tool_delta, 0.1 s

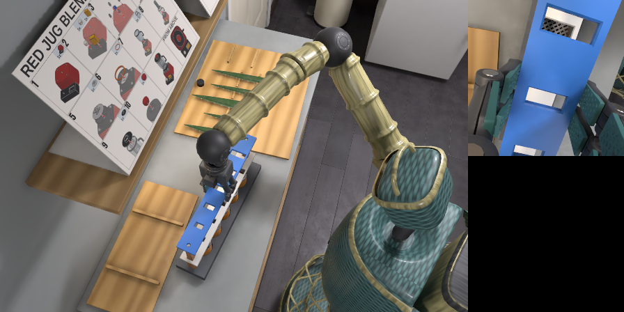R -49 1167 595, 3 100 0, 91 -3 -42, 57. Base. Camera 2223, 0 86 52, 100 0 0

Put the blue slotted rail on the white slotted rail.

R499499508500500500490 B500500500
